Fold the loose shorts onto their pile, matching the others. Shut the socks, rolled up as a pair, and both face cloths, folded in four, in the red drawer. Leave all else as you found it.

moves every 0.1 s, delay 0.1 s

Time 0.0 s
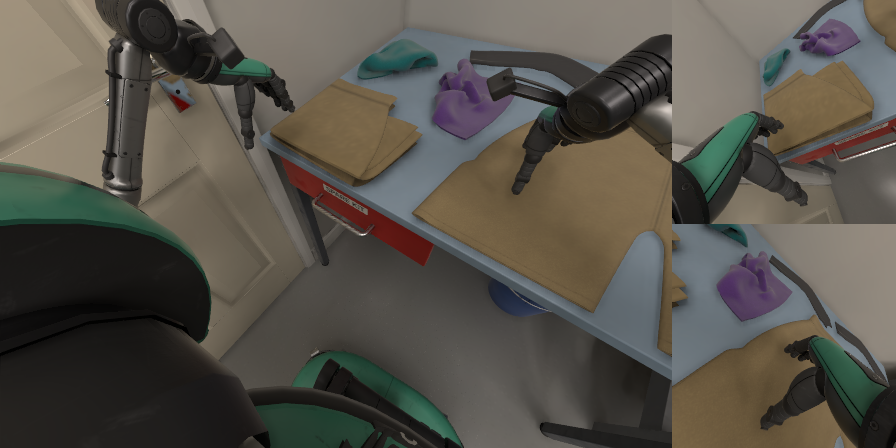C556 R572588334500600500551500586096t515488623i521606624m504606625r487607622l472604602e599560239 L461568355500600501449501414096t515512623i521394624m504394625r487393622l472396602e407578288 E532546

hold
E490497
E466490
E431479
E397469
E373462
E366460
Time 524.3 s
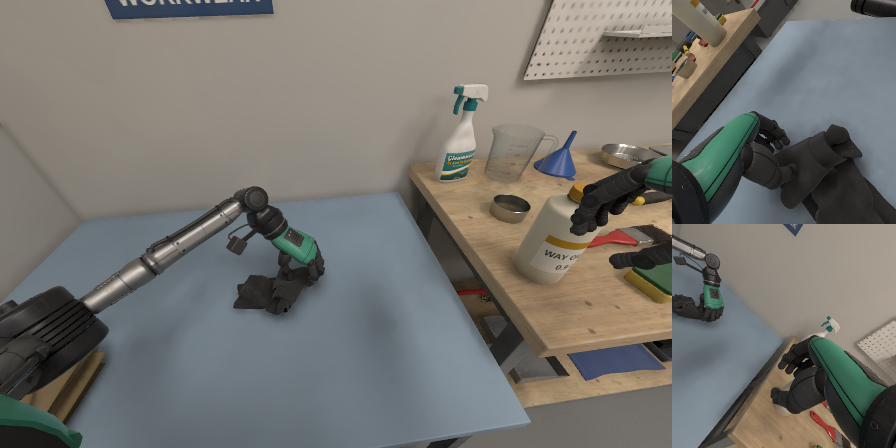C539 R573550303490597524465474590030t515524624i521569625m504569625r487570622l472572609e625529197 L474620349489599502402489518031t515476624i521430625m504430625r487430622l472428609e408573289 E514533

hold
L500501500
L500503500
L500504500
L499503500
L499503500
hold
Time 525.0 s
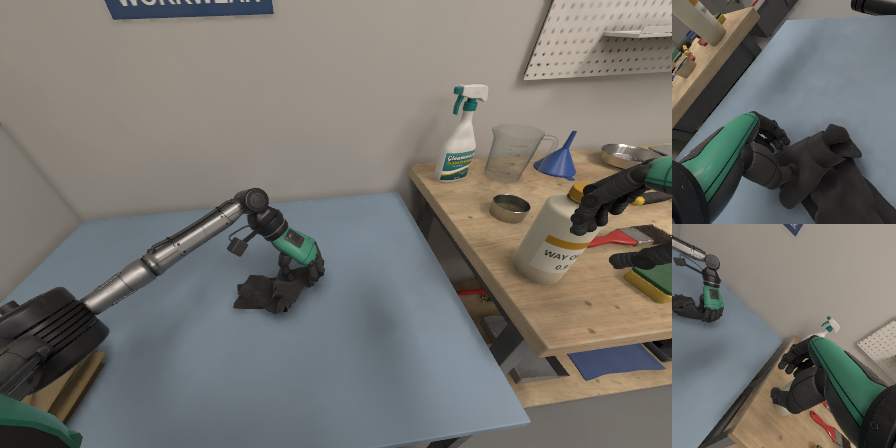C539 R573550303490597524465474590030t515524624i521569625m504569625r487570622l472572609e625529197 L474621349489599502402489518031t515476624i521430625m504430625r487430622l472428609e408574289 E514533

hold
L500502500
hold
hold
Lt500501500
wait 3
L499502500t500497500i500504500m500504500r501505500l500504500
L498502500t500496500i500505500r501506500l500505500
L497501501i500505500m500504500r500506500
L496501501t500497500i500505500m500504500r500506500l500505500
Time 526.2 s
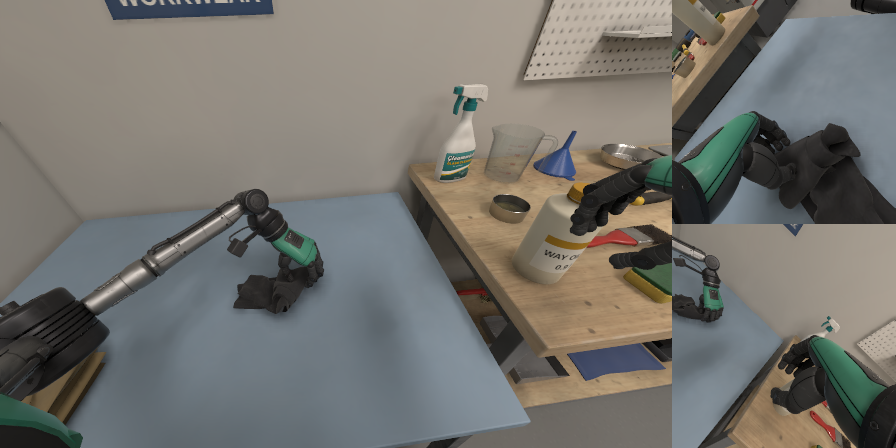C539 R573550303490596524465474590030t515524624i521569625m504569625r487570622l472572609e625529197 L473622349489599502402489518025t515474624i521434625m504433625r488435622l472431610e408574289 E514533

L496502501t500497500i500505500m500504500r500506500l500506500
L496502500t500497500i500505500m500504500r500506500l500506500
L496502500t500497500i500506499m500505500r500506500l500506500
L496502500t500497500i500506499m500505500r500506500l500506500
L496502501t500497501i500506500m500505500r500506499l500506500
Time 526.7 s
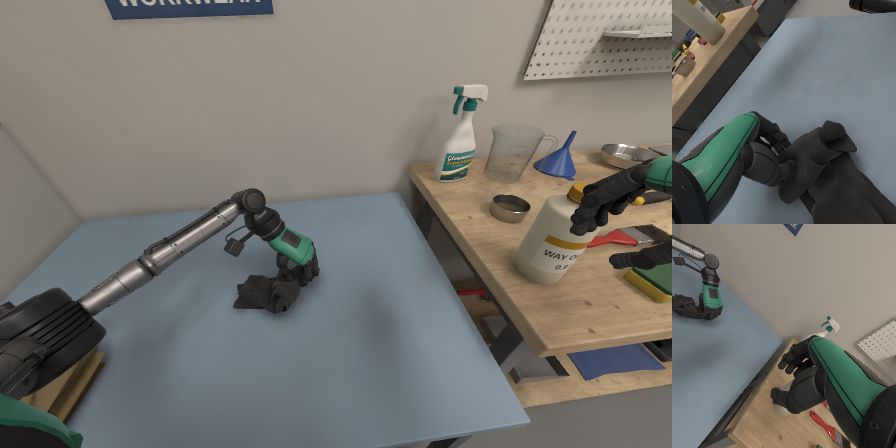C539 R573550303490596524465474590030t515524624i521569625m504569625r487570622l472572609e625529197 L472622350489599502402489518015t515469624i521440625m504439625r488443622l472440610e407573288 E514533

L495502501t500497501m500505500r500506499l501506500
Lt500496500i500506500m500505500r500506500l501506500
L497503500t500494500i500508499m500505500r500505500l500506500
Lt501493500i500508499m500506500l500505499
Lt501497500i500509498m500506500
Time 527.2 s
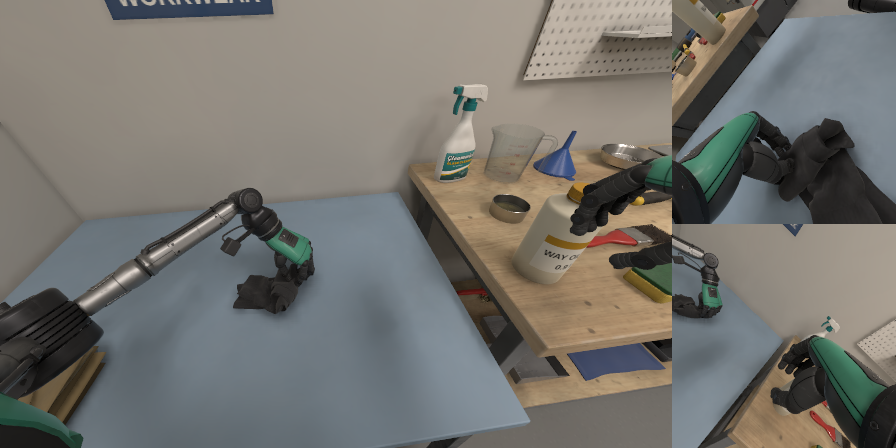C539 R573550303490596524465474590030t515524624i521569625m504569625r487570622l472572609e625529197 L470621350489599502402489518007t514467625i521445627m504445626r487452622l472449610e406573288 E514533

Lt501498499i500504499m500507499
Lt501492498i499507498m500503498
Lt501482495i499509497m500504497
Lt502475492i498513495m501505496
Lt503473490i498515494m501507496
hold
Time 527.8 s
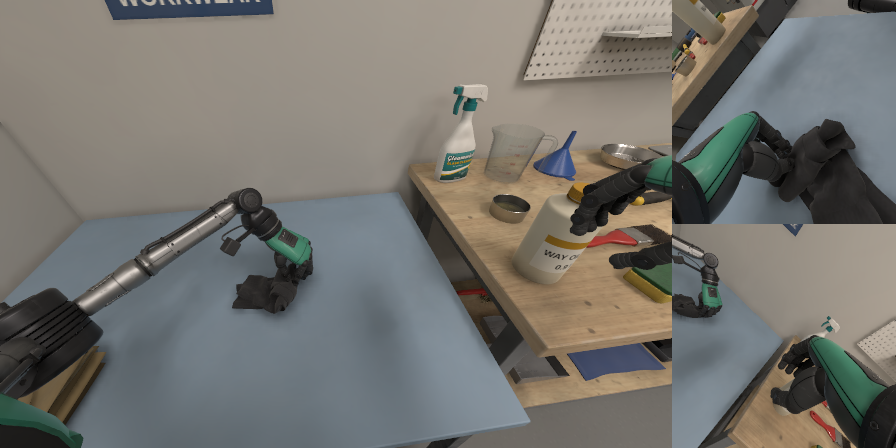C539 R573550303490596524465474590030t515524624i521569625m504569625r487570622l472572609e625529197 L470621350489599502402489518004t514466625i520448626m504447626r487453622l472451609e406573288 E514533

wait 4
L504499500
L510496500500500499500
L514496501
L516497501499499498500
L517497500
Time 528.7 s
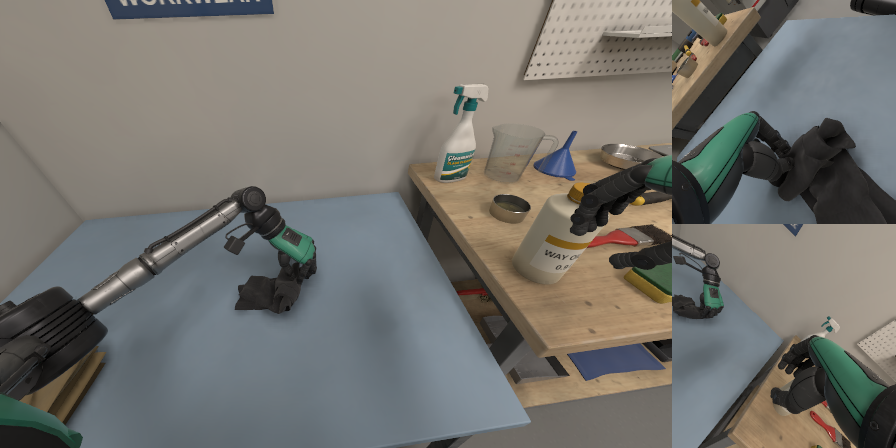C539 R573550303490597524465474590030t515524624i521569625m504569625r487570622l472572609e625529197 L474620350490599502402490518003t514465625i519448626m504447626r487453622l472451609e409574289 E514533

L519498499500500498500
L520499500500500498500
L520500500500500498500
L519499500500500498500
L519499499500500498500
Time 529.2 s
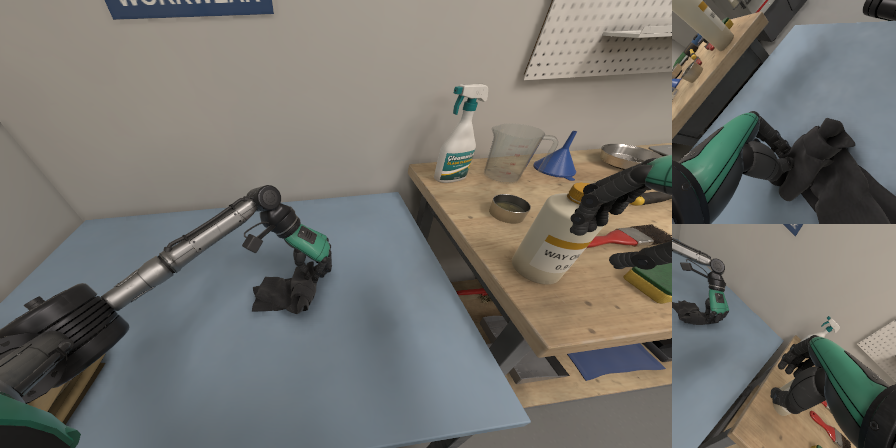C539 R573550303490597524465474590030t515524624i521569625m504569625r487570622l472572609e625529197 L484620350493600501402493517003t514465625i519448626m504447626r487453622l472451609e414576292 E514533

L517499500500500498500
L514499499
L510499500500500498500
L507499500499500497500
L502497500499499494500
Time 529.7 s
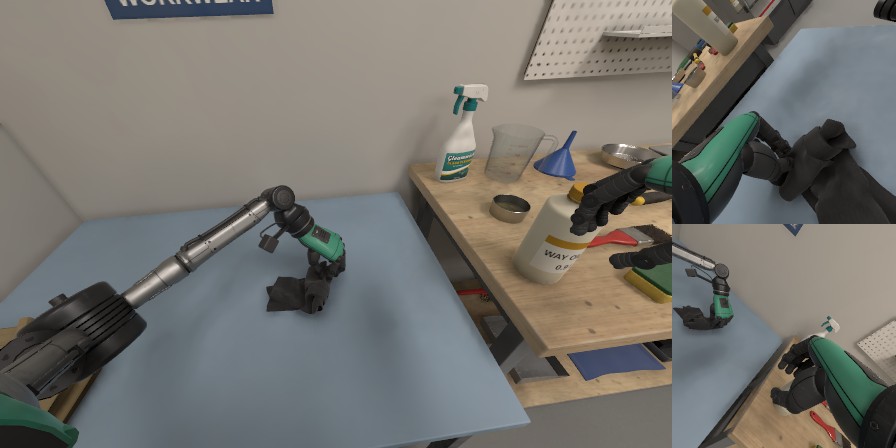C539 R573550303490597524465474590030t515524624i521569625m504569625r487570622l472572609e625529197 L491619350496600500402496517003t514465625i519448626m504447626r487453622l472451609e418577293 E514533

L498496500499497491500
L495494500499496489500
L494493500498496488500
L493492501498497487500
L493492501498497487500
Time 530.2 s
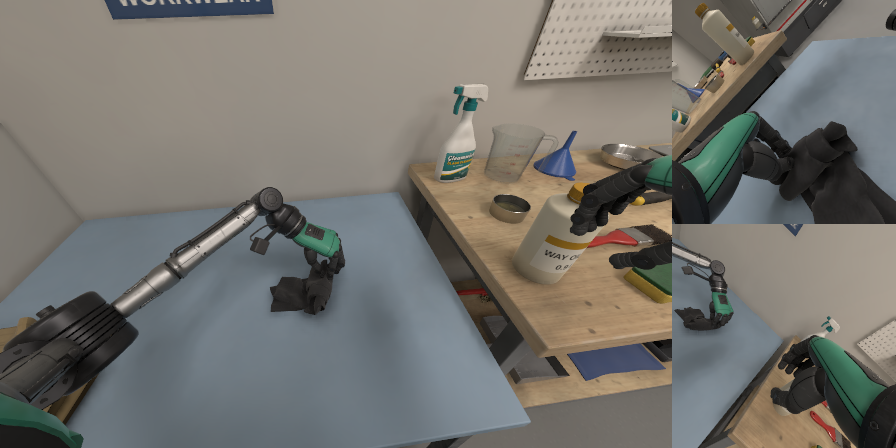C539 R573550303490597524465474590030t515524624i521569625m504569625r487570622l472572609e625529197 L490617350513599498402513512003t514465625i519448626m504447626r487453622l472451609e413579288 E514533

L492492500498496487500
L491493500499496487500
L489493500499497487500
L489493500499497487500
L488493500499497487500
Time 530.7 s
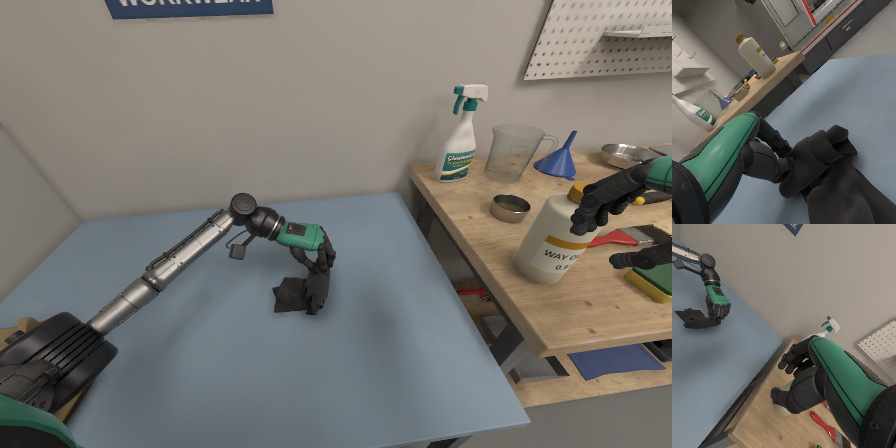C539 R573550303490597524465474590030t515524624i521569625m504569625r487570622l472572609e625529197 L487613350535594498407535507003t514465625i519448626m504447626r487453622l472451609e409582282 E514533

L487494500499497488500
L491496500499498493500
L496498500499499497500
hold
hold
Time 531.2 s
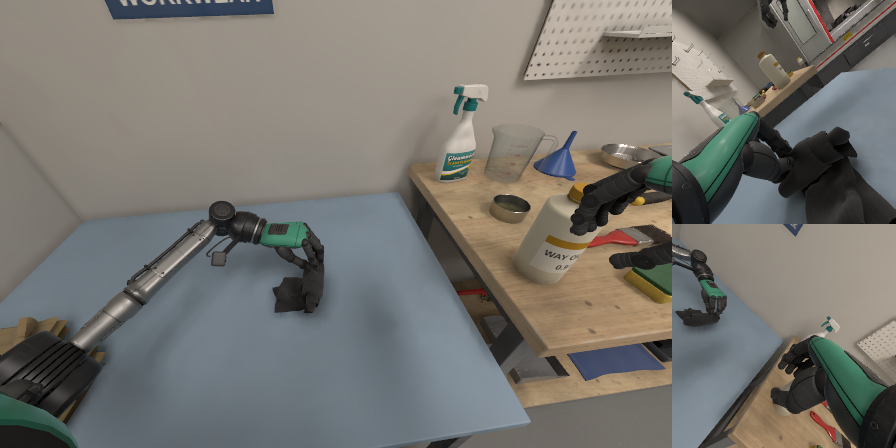C539 R573550303490597524465474590030t515524624i521569625m504569625r487570622l472572609e625529197 L483610350547588498412547503003t514465625i519448626m504447626r487453622l472451609e407583279 E514533

hold
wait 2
L496500499500500497500
L491500498500499493500
L487501498500498491500e493503490
L486501499500497491500
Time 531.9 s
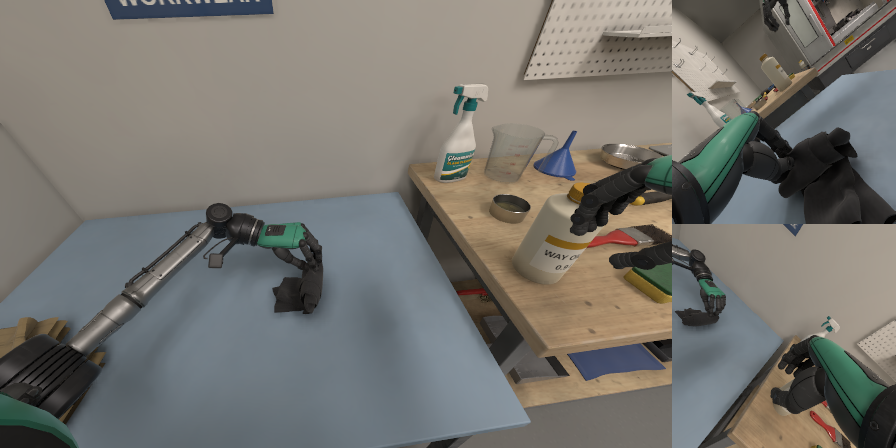C539 R573550303490597524465474590030t515524624i521569625m504569625r487570622l472572609e625529197 L481610350552585499415552502003t514465625i519448626m504447626r487453622l472451609e405584276 E514533

L487501499500498491500
L488502498499498491500
L488502498500498492500
L488502498500498493500
L488502498500498494500
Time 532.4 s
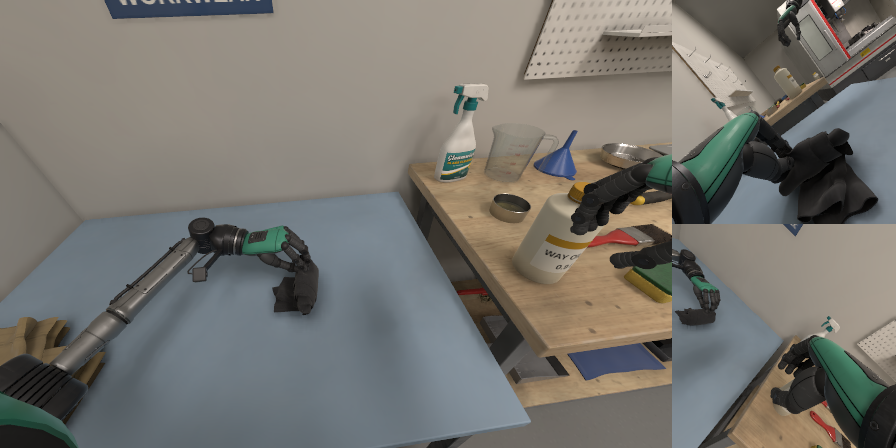C539 R573550303490597524465474590030t515524624i521569625m504569625r487570622l472572609e625529197 L475611349564577501423564499002t514465625i519448626m504447626r487453622l472451609e404586271 E514533

L489503498500498494500
L489504498500498495500
L489506497500498495500
L489506498500498495500
L490507497500498495500
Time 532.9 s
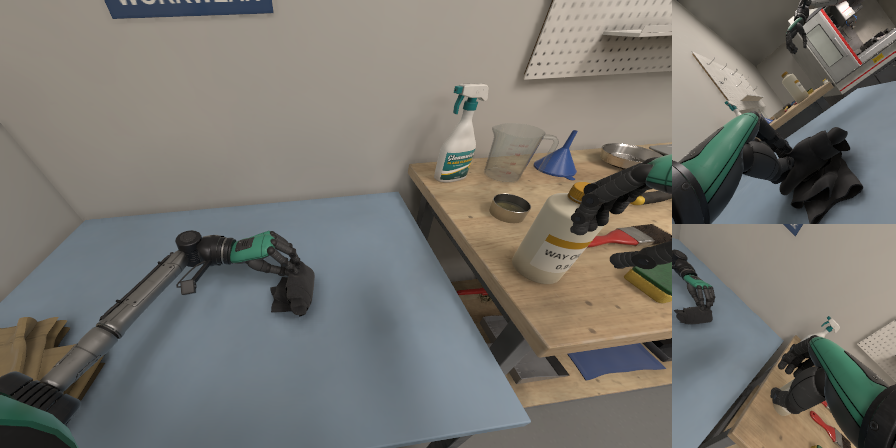C539 R573550303490597524465474590030t515524624i521569625m504569625r487570622l472572609e625529197 L469613348572569504431572496002t514464625i519448626m504447626r487453622l472451609e404588267 E514533

L491507498500498496500
L491507498500498497500
L491507499500498497500
L491508498500498497500
L492509498500499497500
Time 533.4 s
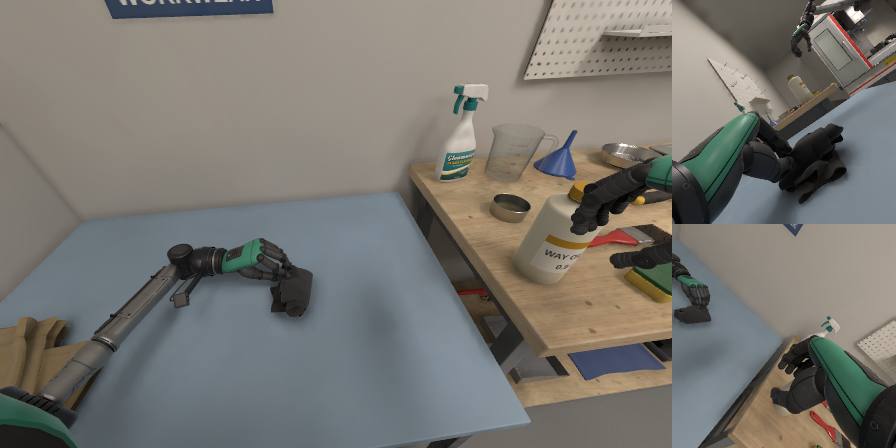C539 R573550303490597524465474590030t515524624i521569625m504569625r487570622l472572609e625529197 L465616347576565507435576494002t514464625i519448626m504447626r487453622l472451609e404590265 E514533

L493509498500499498500
hold
hold
L500500500
hold
hold
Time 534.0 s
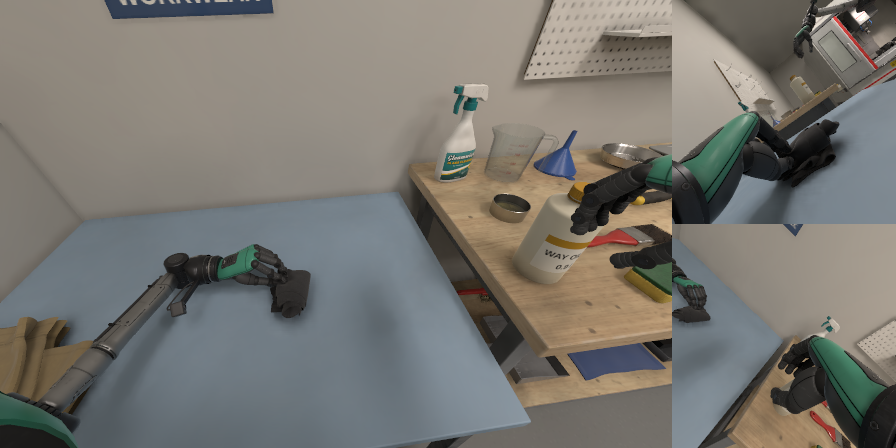C539 R573550303490597524465474590030t515524624i521569625m504569625r487570622l472572609e625529197 L463619347577563507437577494002t514464625i519448626m504447626r487453622l472451609e405591264 E514533

Lt503478492i500513495m500506497r500499500l500499501
L499499500t502488496i501503498m500500498r500493501l499493501
L499498500t501500499i502492500m500493499r500487500l500489501
L499498500t501505500i501489500m500491499r500489500l500487500
Lt501506500i501492499m500492500r500492499
L499499500t501506500r500495500l500494499
Lt500502500i500500499m500499500
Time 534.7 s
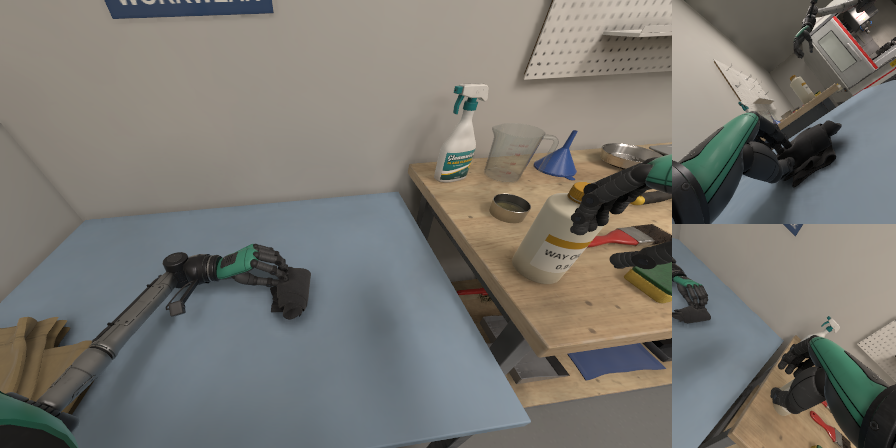C539 R573550303490597524465474590030t515524624i521569625m504569625r487570622l472572609e625529197 L463618347577563507437577494016t515468624i521437626m504437625r487440621l472437610e405591264 E514533

hold
hold
L495494499500499501500
L491489498500499504500
L488485498500500508500e481486495
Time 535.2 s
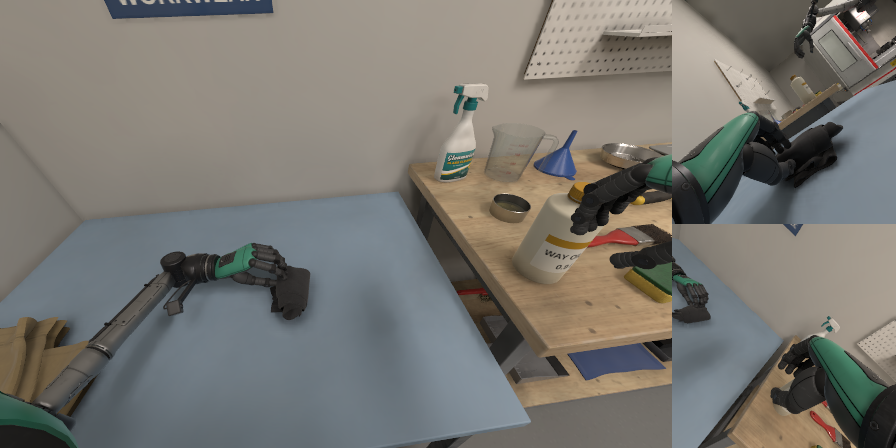C539 R573550303490597524465474590030t515524624i521569625m504569625r487570622l472572609e625529197 L461616346576565508435576493017t515469624i521437625m504437625r487437622l472435609e403590263 E514533

L489484498499500511500e479482498
L492484499499500512500
L496485499499500513500
L499486498499501514500
L502487497499501514500
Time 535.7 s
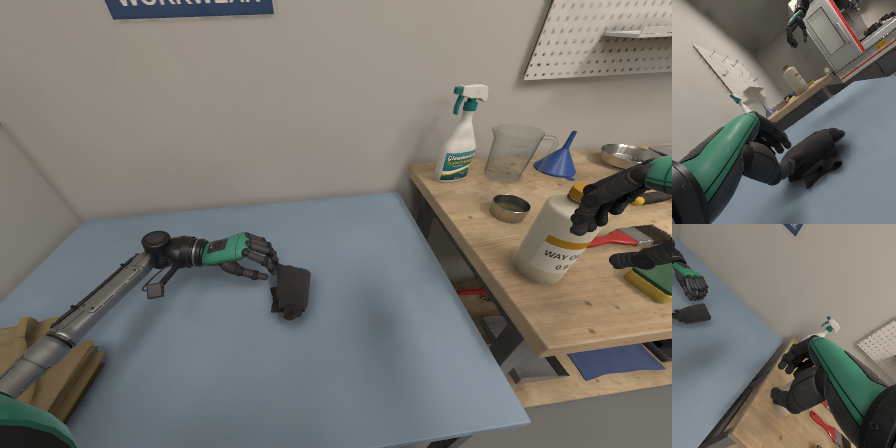C539 R573550303490597524465474590030t515524624i521569625m504569625r487570622l472572609e625529197 L457609346560580506421560492017t515469624i521437625m504437625r487437622l472435609e394581263 E514533

L505488496499501514500
L506489495499501513500
L504492496499501508500
L502497498
hold
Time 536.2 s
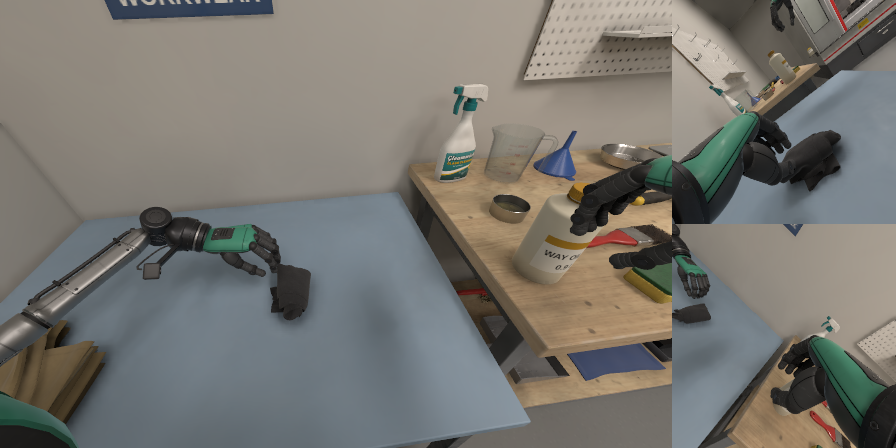C539 R573550303490597524465474590030t515524624i521569625m504569625r487570622l472572609e625529197 L458605344546589504411546492017t515469624i521437625m504437625r487437622l472435609e389575264 E514533

L500500500500500500500
hold
L501499500500500501500t500505500i500494500m500495500r500494500l501494500
L503498500500500502500t500511500i500489500m500489500r500489500l500488500
L505498500500500504500t500516500i500484500m500484500r500489500l500487500
L506498500500500505500t500518500i500483500m500482500r500486500l500482500
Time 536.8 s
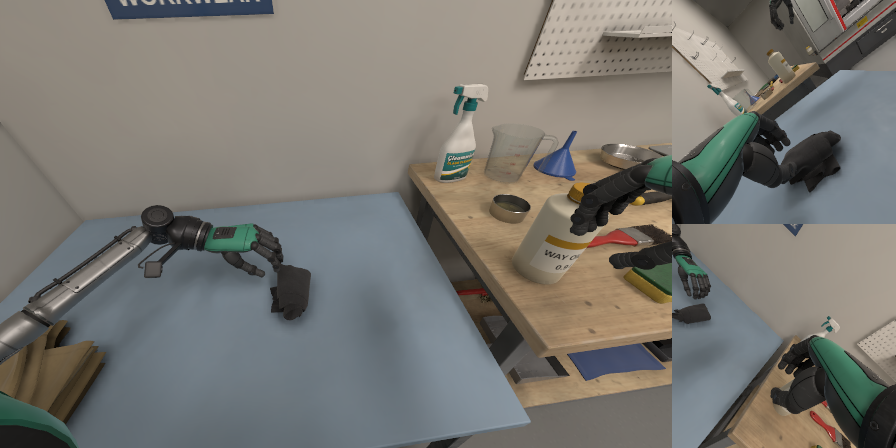C539 R573550303490597524465474590030t515524624i521569625m504569625r487570622l472572609e625529197 L459605344543590504410543492037t515479625i521427625m504427625r487428622l472425609e389574265 E514533

L506498500500500504500t500519500i500482500m500482500r500484501l501486500
L505498500500500504500t500519500i500482500m500482500r500482501l500482497
L505498500500500504500t500519500i500482500m500482500r500481499l500485495
L505498499499500505500t500517498i500484499m500483500r500480499l500486494
L506498499499500504500l500492496
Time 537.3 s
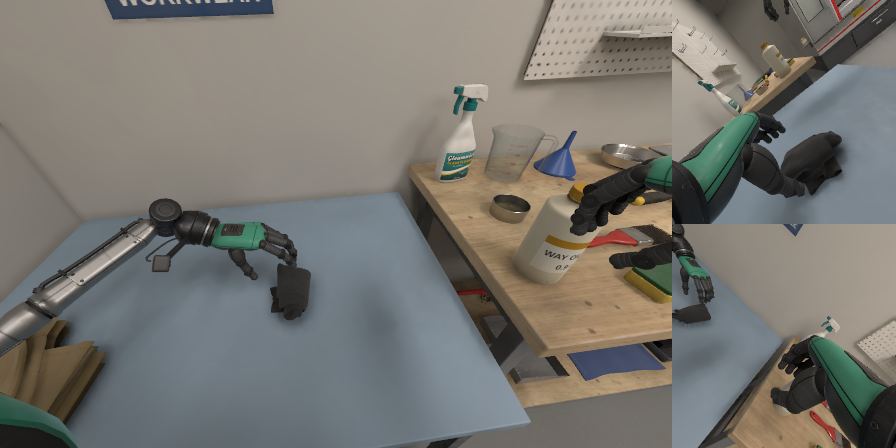C539 R573550303490597524465474590030t515524624i521569625m504569625r487570622l472572609e625529197 L462605344536593503407536492094t515508624i521398625m504399626r487401622l472400604e389572267 E514533

L506499500500500504500
L506499500500501504500
L505499500500501505500
L506499499500500504500
L506499499500500504500
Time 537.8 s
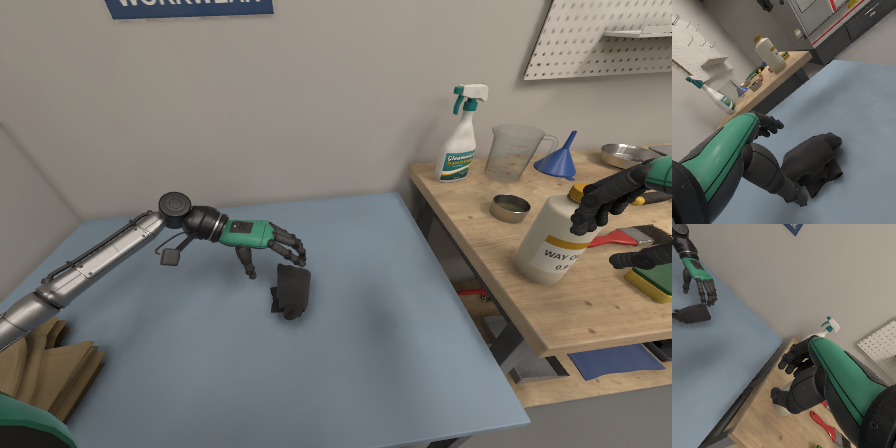C539 R573550303490597524465474590030t515524624i521569625m504569625r487570622l472572609e625529197 L464604344529596503405529492096t515512623i521394624m504394625r487393622l472396602e390571270 E514533

L506499500500500504500
L505499500500500504500
L506500500499500504500
L506499500499500504500
L506500500500500505500
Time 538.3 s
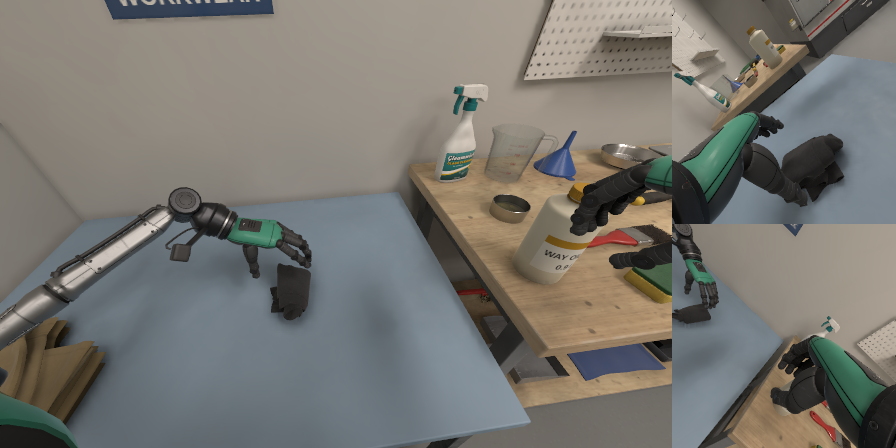C539 R573550303490597524465474590030t515524624i521569625m504569625r487570622l472572609e625529197 L467604343522598501403522492096t515512623i521394624m504394625r487393622l472396602e391571273 E514533

L506500499500500505500
L506500499500500504500
L507500500500501504500
L507501500500501504500
L507502500500500504500
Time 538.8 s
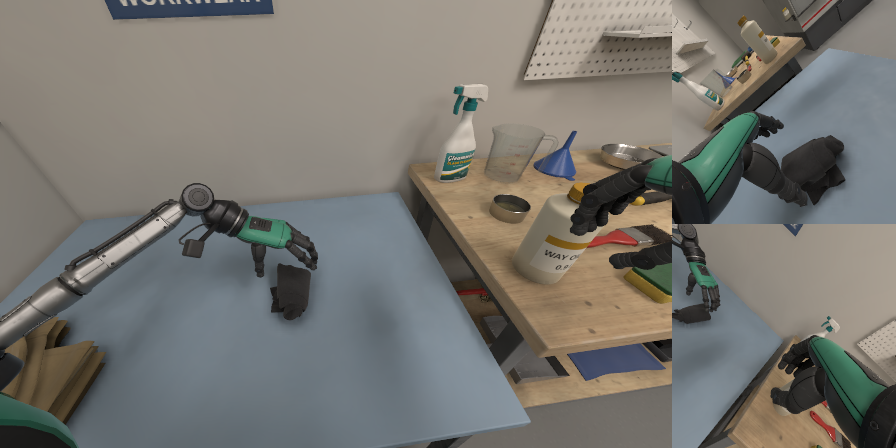C539 R573550303490597524465474590030t515524624i521569625m504569625r487570622l472572609e625529197 L470605343514599501401514493096t515512623i521394624m504394625r487393622l472396602e393571276 E514533

L506502499500500504500
L506502499500500504500
L504503500500500504500
L503504500500500504500
L502506500
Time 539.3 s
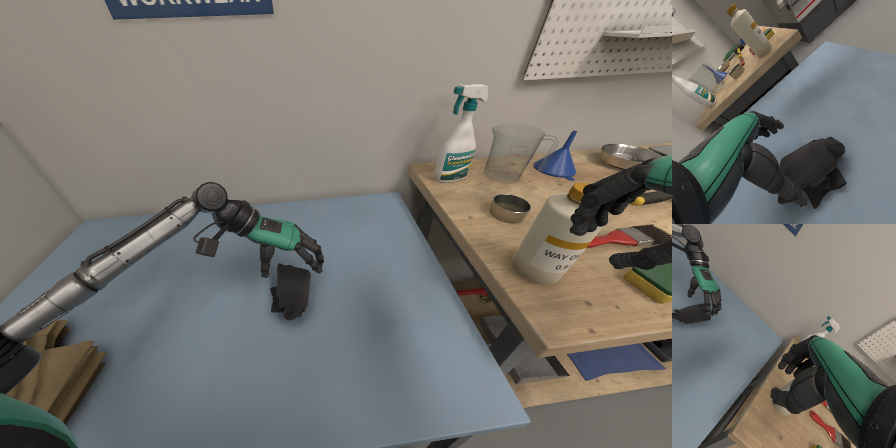C539 R573550303490597524465474590030t515524624i521569625m504569625r487570622l472572609e625529197 L472606343507600501401507493096t515512623i521394624m504394625r487393622l472396602e395571278 E514533

L501508500500501502500
L501511500
L500512500500500501500
L500511500
hold
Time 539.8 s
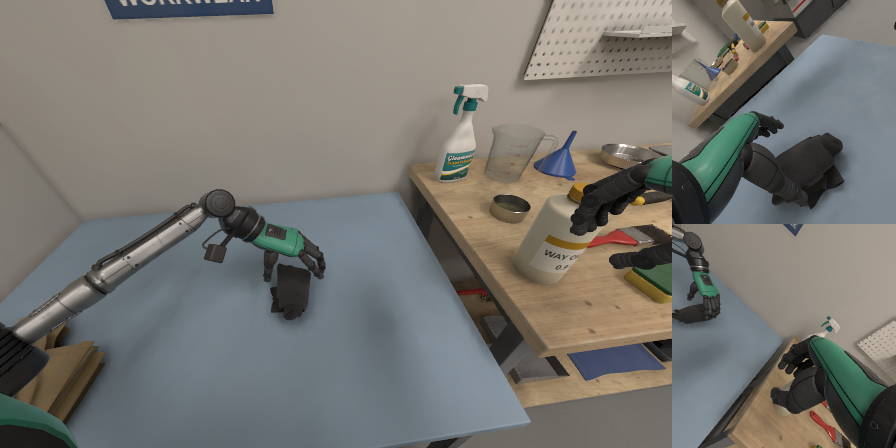C539 R573550303490597524465474590030t515524624i521569625m504569625r487570622l472572609e625529197 L472611343505600501400505493096t515512623i521394624m504394625r487393622l472396602e396573278 E514533

hold
L500500499
hold
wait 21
L500500500
L500502500
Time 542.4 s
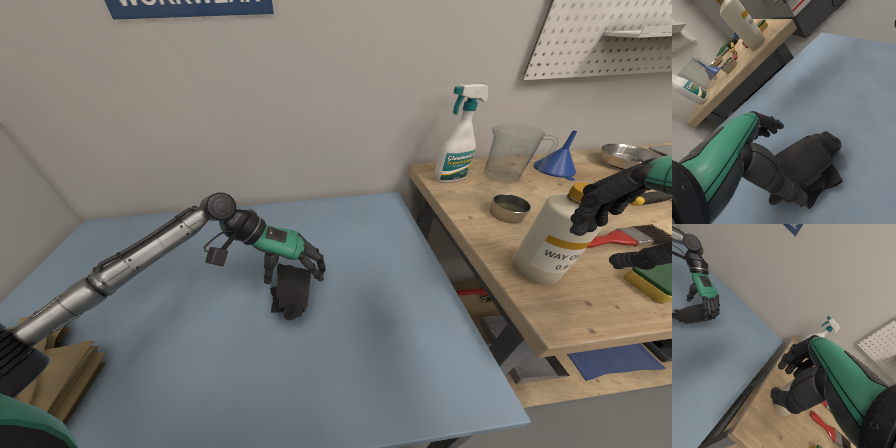C539 R573550303490597524465474590030t515524624i521569625m504569625r487570622l472572609e625529197 L472612343505600501400505493096t515512623i521394624m504394625r487393622l472396602e396573278 E514533

L500505500
L501506499
L501506499
L501506499
L500506499
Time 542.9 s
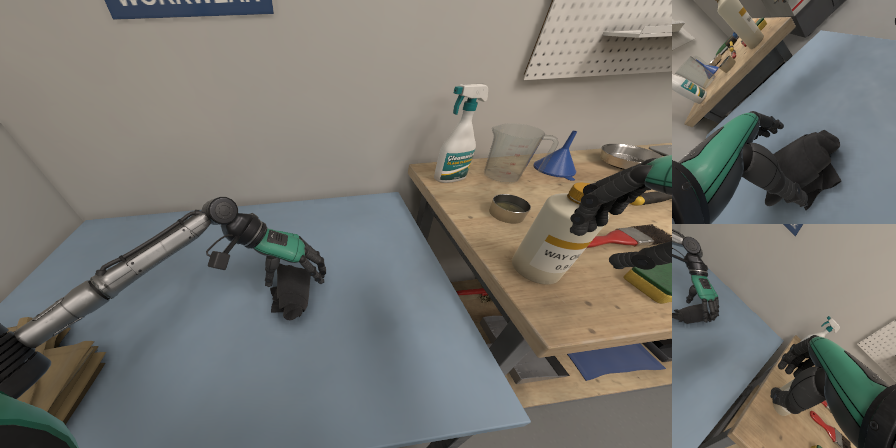C539 R573550303490597524465474590030t515524624i521569625m504569625r487570622l472572609e625529197 L473615343505600501400505493096t515512623i521394624m504394625r487393622l472396602e397574277 E514533

L500506499
L500506500e500499501
L500506500499500500500
L500505500
L501506499
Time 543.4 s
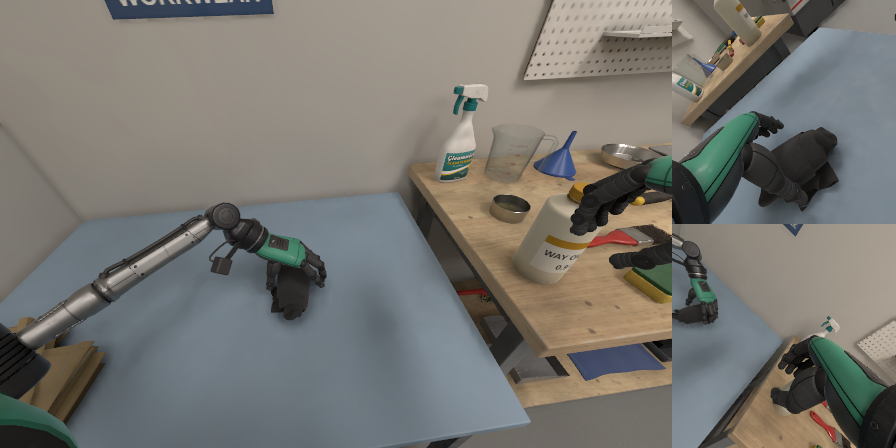C539 R573550303490597524465474590030t515524624i521569625m504569625r487570622l472572609e625529197 L473618343505600500400505493096t515512623i521394624m504394625r487393622l472396602e397574277 E514533

L501506500
L500506500
L500506500
L500506499
L500506500
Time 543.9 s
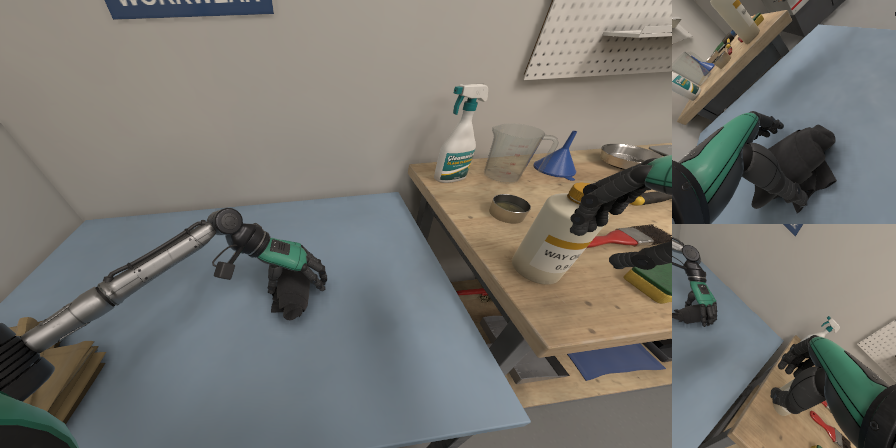C539 R573550303490597524465474590030t515524624i521569625m504569625r487570622l472572609e625529197 L473621343505600500400505493096t515512623i521394624m504394625r487393622l472396602e397575277 E514533

L500506500
L500506500
L500506500
L500506500
L500500500
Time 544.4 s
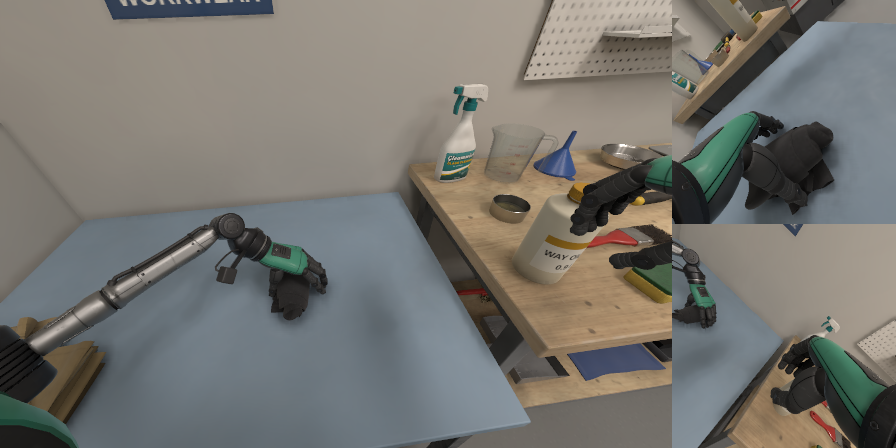C539 R573550303490596524465474590030t515524624i521569625m504569625r487570622l472572609e625529197 L473624343505600500400505493096t515513623i521394624m504394625r487393622l472396602e398576277 E514533

hold
Lt501498501
hold
hold
hold
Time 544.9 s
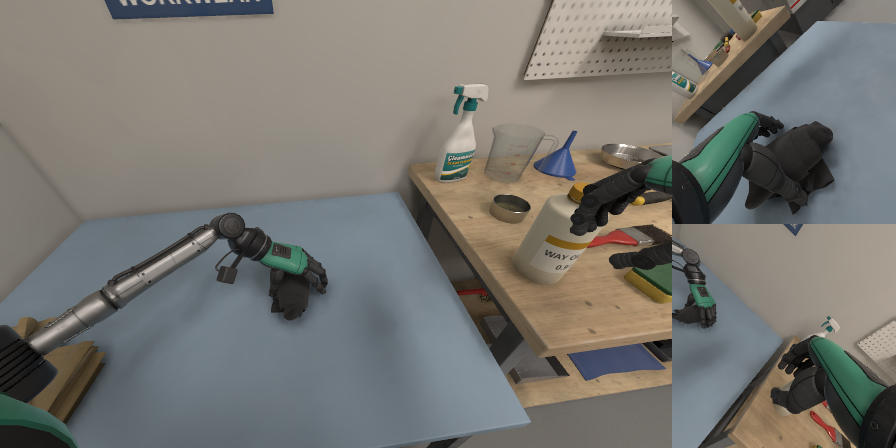C539 R573550303490597524465474590030t515524624i521569625m504569625r487570622l472572609e625529197 L473623343505600500400505493096t515512623i521394624m504394625r487393622l472396602e398576277 E514533

hold
L499500500t500494502i500507501m500504500r500504500l500503502
L498500500t500489501i500513501m500510500r500509500l500507504
L497500499501501499500t500487501i500514501m500512500r500512500l500509504
L497500499t500488500i500512500m500512500r500511500l500509504
L497500500t500488500i500512500m500512500r500511500l500508503
L497500500t500486500i500511500m500512500r500512500l500509502
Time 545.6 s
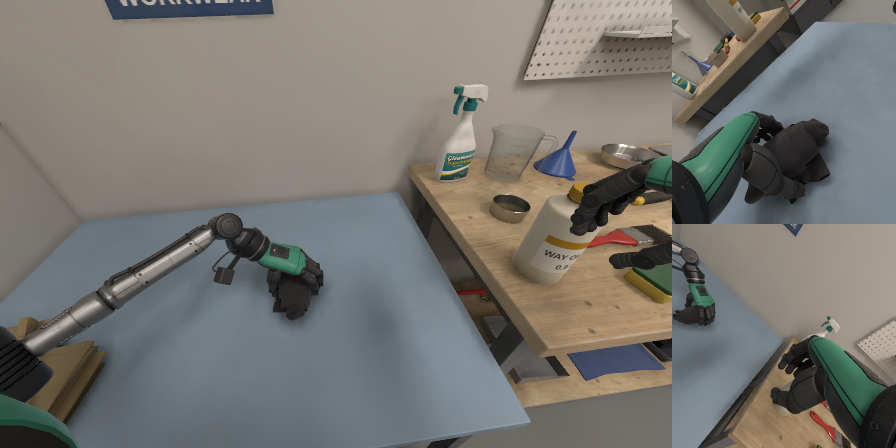C539 R573550303490596524465474590030t515524624i521569625m504569625r487570622l472572609e625529197 L472623343505600501400505494075t515499624i521411626m504407625r487407622l472406607e397576276 E514533

L497500500t500485500i500510500m500512500r500512500l501509501
L497500500i500505500m500510500r500511500l500507501
L497500500t500496500i500504500m500505500r500505500l500506500
L497500500t500497500m500504500r500504500l500505500
L497500499i500503500m500501500r500506500l500508500
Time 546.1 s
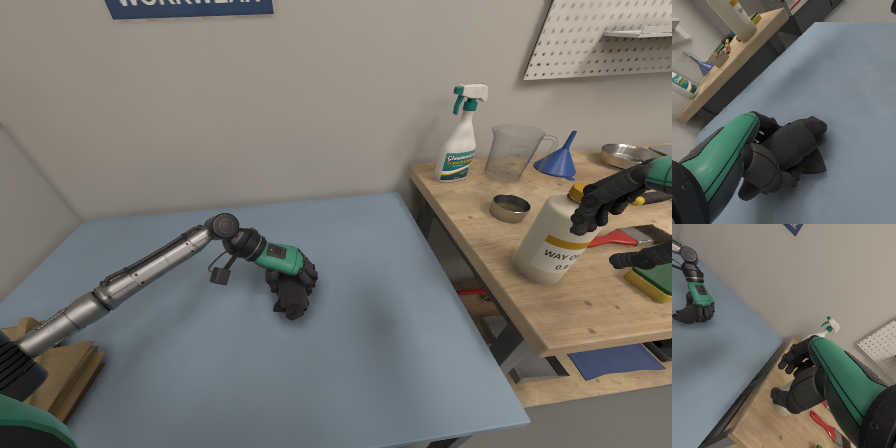C539 R573550303490597524465474590030t515524624i521569625m504569625r487570622l472572609e625529197 L470623343506600501400506494048t515485624i521422626m504422625r487422622l472419609e396575276 E514533

L496500500t501493499i500505499m500502499l500506500
L496501500t501489499i500507499m500504499r500506500l500506500
L496501500i500507499
L497500499t500495500i500504500m500503500r500503500l500503500
L497499500t500499500m500503500r500504500l500504500
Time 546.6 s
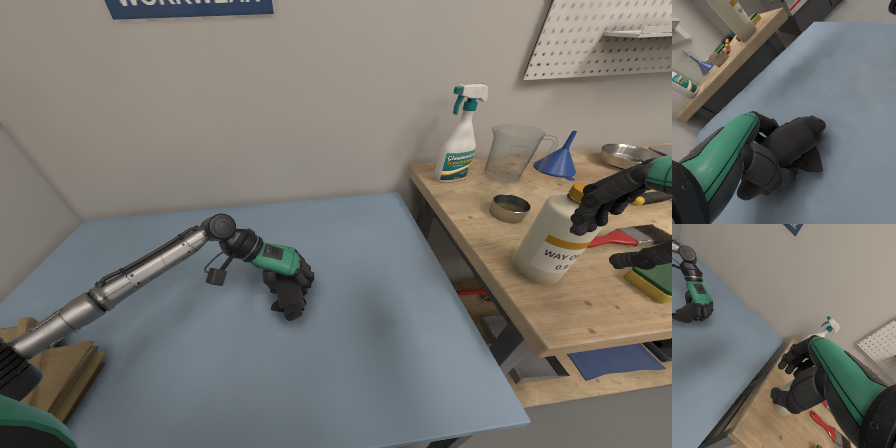C539 R573550303490597524465474590030t515524624i521569625m504569625r487570622l472572609e625529197 L469624343506600501400506494033t516475623i521429625m504426625r487429622l472427609e395575275 E514533

L497500500t500501500i500502500r500504500l500504500
L497501500r500504500
L497500500t500501500i500501500l500502500
L496500500
L496501500t500501500
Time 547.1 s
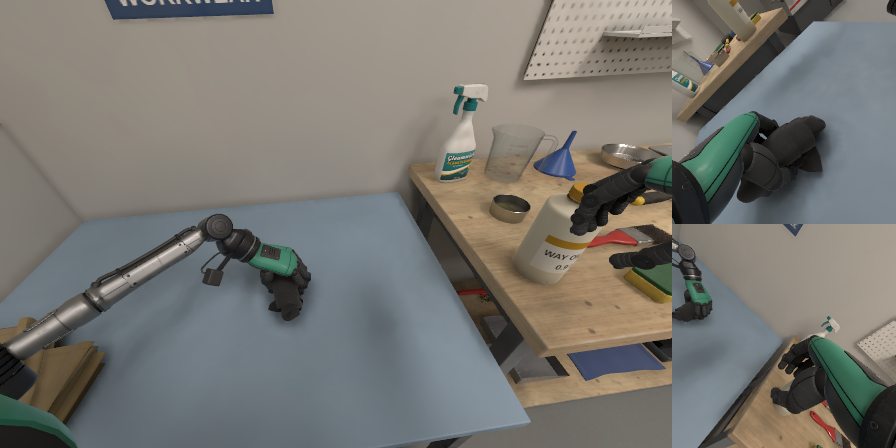C539 R573550303490597524465474590030t515524624i521569625m504569625r487570622l472572609e625529197 L467623343506600501400506494033t516477624i521430625m504429625r487434622l472432609e395574274 E514533

L497501499
L497500499
Lt500501501
hold
hold
